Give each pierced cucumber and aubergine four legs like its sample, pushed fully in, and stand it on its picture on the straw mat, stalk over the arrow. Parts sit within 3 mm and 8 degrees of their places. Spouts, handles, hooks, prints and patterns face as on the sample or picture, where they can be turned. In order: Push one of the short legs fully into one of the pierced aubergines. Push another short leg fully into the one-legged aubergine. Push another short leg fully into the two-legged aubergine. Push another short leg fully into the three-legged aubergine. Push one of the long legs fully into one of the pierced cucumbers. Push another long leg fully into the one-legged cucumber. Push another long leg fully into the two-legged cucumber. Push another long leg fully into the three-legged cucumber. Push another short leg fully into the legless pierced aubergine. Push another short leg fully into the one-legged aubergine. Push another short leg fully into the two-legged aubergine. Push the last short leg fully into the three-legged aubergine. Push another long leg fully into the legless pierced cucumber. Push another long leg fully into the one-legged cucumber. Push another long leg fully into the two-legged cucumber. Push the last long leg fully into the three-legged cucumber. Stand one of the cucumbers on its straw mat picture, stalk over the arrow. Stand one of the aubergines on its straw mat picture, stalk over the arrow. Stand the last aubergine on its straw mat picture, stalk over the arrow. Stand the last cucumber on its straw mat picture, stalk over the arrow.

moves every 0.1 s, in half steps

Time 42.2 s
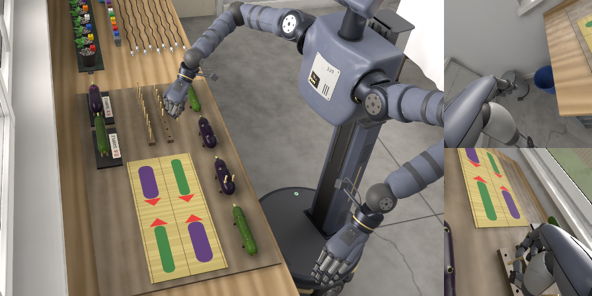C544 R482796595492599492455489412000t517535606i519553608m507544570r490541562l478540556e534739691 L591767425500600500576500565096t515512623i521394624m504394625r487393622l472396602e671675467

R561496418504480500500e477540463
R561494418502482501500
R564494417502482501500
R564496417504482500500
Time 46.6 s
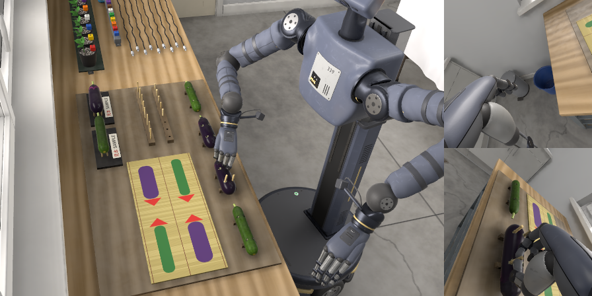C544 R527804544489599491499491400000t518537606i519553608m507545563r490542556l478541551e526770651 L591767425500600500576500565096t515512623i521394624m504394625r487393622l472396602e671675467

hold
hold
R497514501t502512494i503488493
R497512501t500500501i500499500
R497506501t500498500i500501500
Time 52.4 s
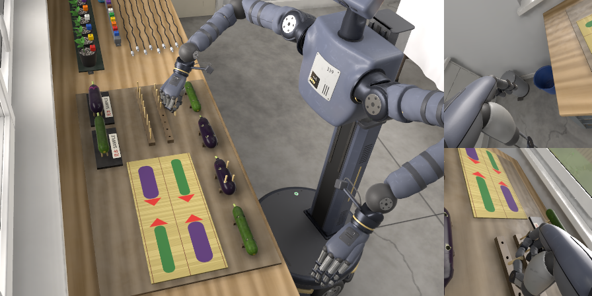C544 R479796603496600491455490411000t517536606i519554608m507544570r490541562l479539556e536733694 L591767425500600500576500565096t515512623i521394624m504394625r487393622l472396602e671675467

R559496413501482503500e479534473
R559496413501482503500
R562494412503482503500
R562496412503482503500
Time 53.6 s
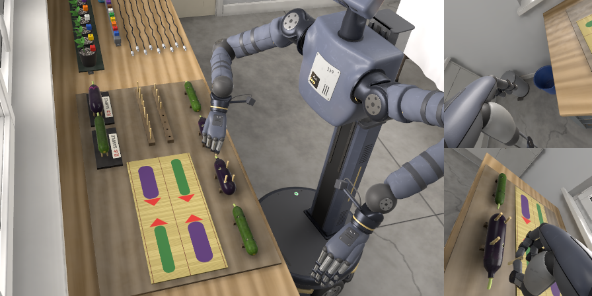C544 R519795552491599494494493400000t517536606i519554608m507544570r490541562l479539556e522761659 L591767425500600500576500565096t515512623i521394624m504394625r487393622l472396602e671675467

R541510477501488503500
R525506487501492503500
R513504495
hold
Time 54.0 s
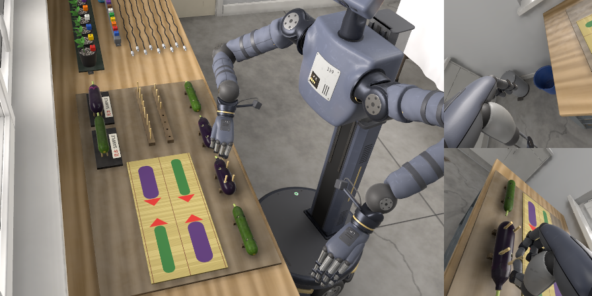C544 R524796549490599494499494400000t517536606i519554608m507544570r490541562l479539556e522764654 L591767425500600500576500565096t515512623i521394624m504394625r487393622l472396602e671675467

hold
hold
R497500497
R494502489498500499500
R493502481
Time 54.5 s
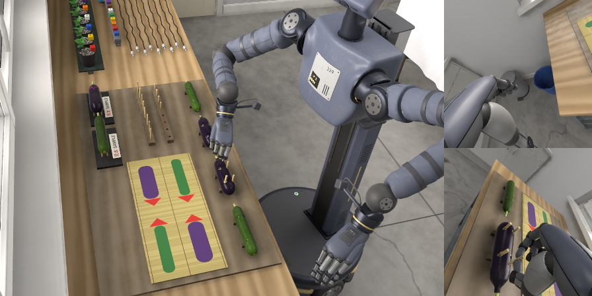C544 R523796548490599493499493400000t517536606i519554608m507544570r490541562l479539556e522764654 L591767425500600500576500565096t515512623i521394624m504394625r487393622l472396602e671675467

R491502476496500498500
R491504476
R493504481498500499500
R496506489
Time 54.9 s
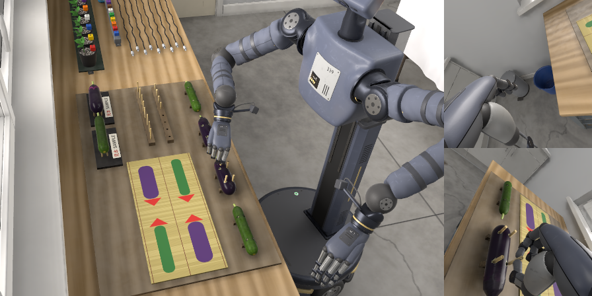C544 R521797543491599491499491400000t517536606i519554608m507544570r490541562l479539556e522765650 L591767425500600500576500565096t515512623i521394624m504394625r487393622l472396602e671675467

R498508495
R499510497
R500510500
R499508502
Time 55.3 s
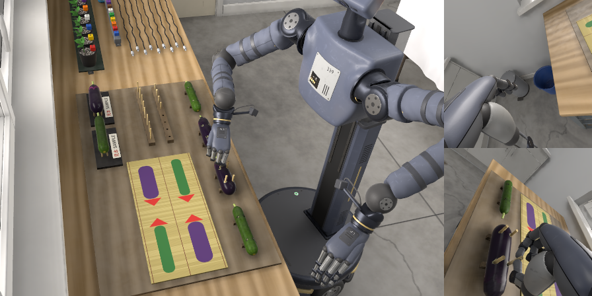C544 R521799542491599491499491400000t517536606i519554608m507544570r490541562l479539556e522766649 L591767425500600500576500565096t515512623i521394624m504394625r487393622l472396602e671675467

R499506502
hold
hold
hold
Rt501506497i501493496
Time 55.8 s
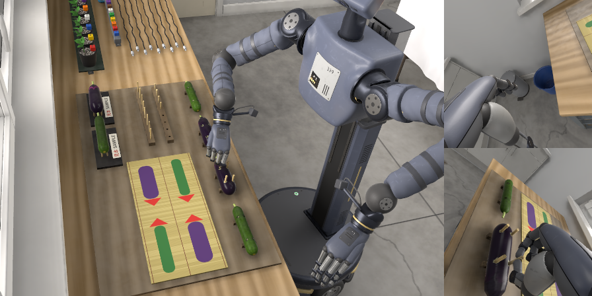C544 R521800542491599491499491400000t517536606i519554607m507544570r490541562l479539556e523766649 L591767425500600500576500565096t515512623i521394624m504394625r487393622l472396602e671675467

R500502500t502514493i503487491m500500498r500500499l500501499
R500504500t503521487i504481485m500500497r500501497l500501498
R500508500t504522486i505480484
R500510500t503521488i504481486m500500497r500500497l500501498
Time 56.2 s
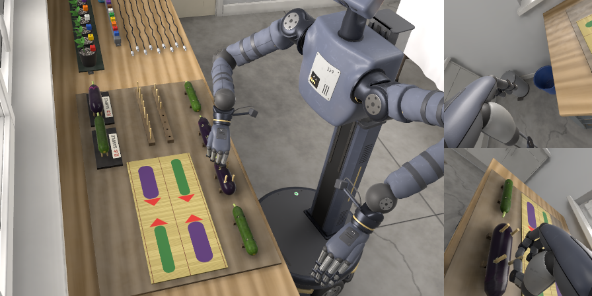C544 R521800542491599491499491400000t518537606i519553607m507544568r490542560l479540555e523767649 L591767425500600500576500565096t515512623i521394624m504394625r487393622l472396602e671675467

R499512502t503521487i504480485m500500497r499501497l500501498
R499516502t504522486i505480484m500500497l500501498
R499518502i505479483m500501497l500501498
R501516503r500501499
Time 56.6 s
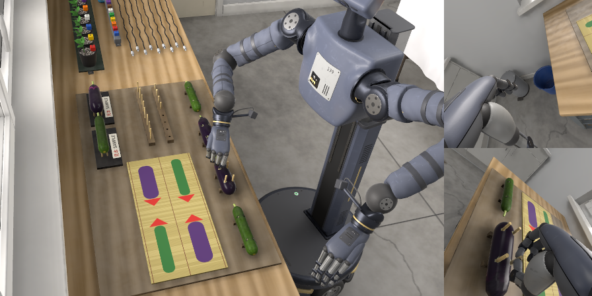C544 R521802542491599491499491400000t518537606i519554608m507544564r490543557l478542552e523767650 L591767425500600500576500565096t515512623i521394624m504394625r487393622l472396602e671675467

R501518503
R501520503
R501524503
R501524503
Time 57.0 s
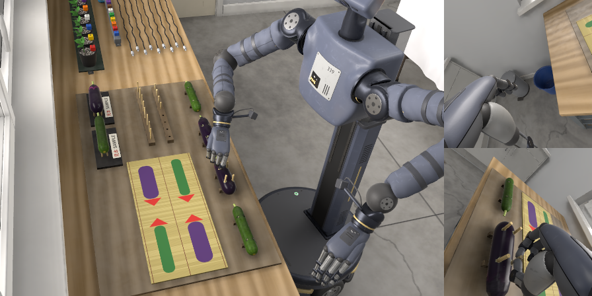C544 R521802542491599490499490400000t518537605i519554607m507545563r490543556l478542551e524767650 L591767425500600500576500565096t515512623i521394624m504394625r487393622l472396602e671675467

R500524504t503522486i505480485
hold
hold
R501524503
